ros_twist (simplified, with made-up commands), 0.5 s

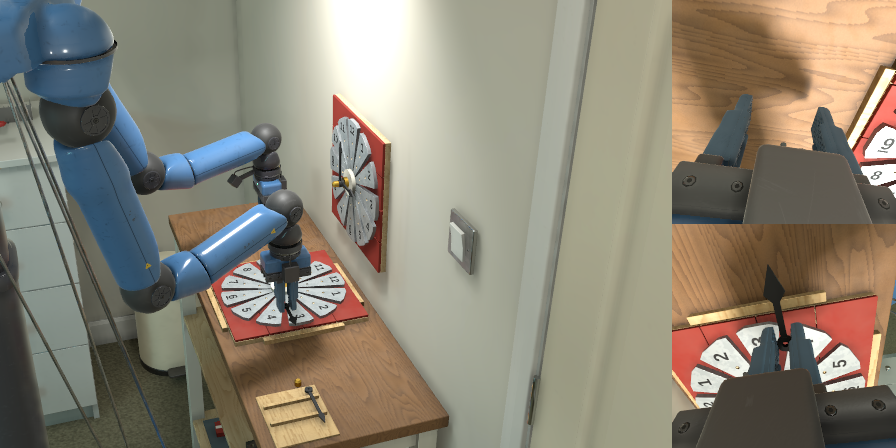R 451 -62 85, 0 -1 -100, -100 0 0, 15. L 526 347 62, 0 0 -100, 0 -100 0, 59. Base. Camera 23 -1550 1106, 30 83 -47, 94 -33 1

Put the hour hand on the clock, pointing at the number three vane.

right_twist: {linear: {x: 0.061, y: 0.238, z: -0.001}, angular: {x: 0.00, y: 0.00, z: 0.00}}
right_gripper: {position: 0.007}
left_twist: {linear: {x: 0.000, y: 0.000, z: 0.000}, angular: {x: 0.00, y: 0.00, z: 0.00}}
left_gripper: {position: 0.059}
cmd_vel: {linear: {x: 0.000, y: 0.000}, angular: {z: 0.000}}
